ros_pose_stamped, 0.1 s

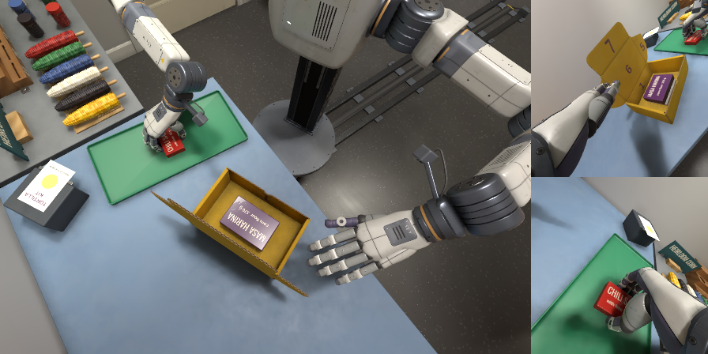R 540 -193 819, 0 0 -100, 89 -46 0, 52, tips 15 12 125, 21 79 126, 4 79 126, -12 79 121, -27 80 109. L 566 338 994, 13 -11 -99, -76 63 -17, 30, tips 56 -104 75, 27 -143 97, 4 -153 102, -17 -145 97, -40 -123 85. Base. Camera 736 211 1537, -33 -15 -93, -53 85 5
right_pose: {position: {x: 0.5396, y: -0.1930, z: 0.8192}, orientation: {x: 0.855, y: 0.519, z: 0.001, w: 0.000}}
right_gripper: {position: 0.0518}
right_thumb: {thumb_x: 0.0151, thumb_y: 0.0122, thumb_z: 0.1249}
right_index: {index_x: 0.0212, index_y: 0.0790, index_z: 0.1261}
right_middle: {middle_x: 0.0041, middle_y: 0.0789, middle_z: 0.1257}
right_ring: {ring_x: -0.0121, ring_y: 0.0787, ring_z: 0.1215}
right_little: {little_x: -0.0273, little_y: 0.0800, little_z: 0.1094}
left_pose: {position: {x: 0.5659, y: 0.3379, z: 0.9937}, orientation: {x: -0.424, y: 0.902, z: -0.077, w: 0.036}}
left_gripper: {position: 0.0295}
left_thumb: {thumb_x: 0.0557, thumb_y: -0.1036, thumb_z: 0.0746}
left_index: {index_x: 0.0266, index_y: -0.1433, index_z: 0.0969}
left_middle: {middle_x: 0.0040, middle_y: -0.1530, middle_z: 0.1020}
left_ring: {ring_x: -0.0175, ring_y: -0.1448, ring_z: 0.0973}
left_little: {little_x: -0.0399, little_y: -0.1227, little_z: 0.0854}
base: {forward: 0.0000, left: 0.0000, turn_left: 0.000}

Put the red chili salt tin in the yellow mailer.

right_pose: {position: {x: 0.5396, y: -0.1930, z: 0.8189}, orientation: {x: 0.855, y: 0.519, z: 0.001, w: 0.000}}
right_gripper: {position: 0.0384}
right_thumb: {thumb_x: 0.0150, thumb_y: 0.0168, thumb_z: 0.1243}
right_index: {index_x: 0.0212, index_y: 0.0808, index_z: 0.1250}
right_middle: {middle_x: 0.0041, middle_y: 0.0782, middle_z: 0.1254}
right_ring: {ring_x: -0.0121, ring_y: 0.0767, ring_z: 0.1214}
right_little: {little_x: -0.0273, little_y: 0.0784, little_z: 0.1095}
left_pose: {position: {x: 0.5659, y: 0.3378, z: 0.9937}, orientation: {x: -0.424, y: 0.902, z: -0.077, w: 0.036}}
left_gripper: {position: 0.0291}
left_thumb: {thumb_x: 0.0555, thumb_y: -0.1036, thumb_z: 0.0746}
left_index: {index_x: 0.0265, index_y: -0.1434, index_z: 0.0967}
left_middle: {middle_x: 0.0040, middle_y: -0.1523, middle_z: 0.1026}
left_ring: {ring_x: -0.0173, ring_y: -0.1451, ring_z: 0.0976}
left_little: {little_x: -0.0400, little_y: -0.1226, little_z: 0.0855}
base: {forward: -0.0001, left: 0.0000, turn_left: 0.000}
